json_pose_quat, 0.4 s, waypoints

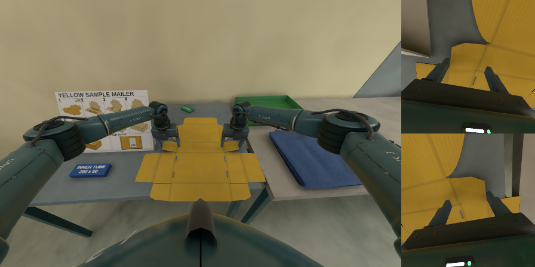R 572 -155 37, -1 6 -100, 0 -100 -6, 82. L 571 158 38, -1 -7 -100, 1 -100 7, 82. Base. Head 0 43. Camera 112 0 543, 73 0 -68, 0 -100 0
{"right": {"position": [0.572, -0.155, 0.037], "rotation": [0.029, -1.000, 0.002, 0.005], "gripper": 0.082}, "left": {"position": [0.571, 0.158, 0.038], "rotation": [0.035, 0.999, 0.005, -0.007], "gripper": 0.082}, "base": [0.000, 0.000, 0.000], "head": [0.001, 0.749]}

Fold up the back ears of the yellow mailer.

{"right": {"position": [0.571, -0.125, 0.073], "rotation": [0.041, -0.999, -0.002, 0.006], "gripper": 0.080}, "left": {"position": [0.570, 0.127, 0.074], "rotation": [0.045, 0.999, 0.003, -0.007], "gripper": 0.080}}
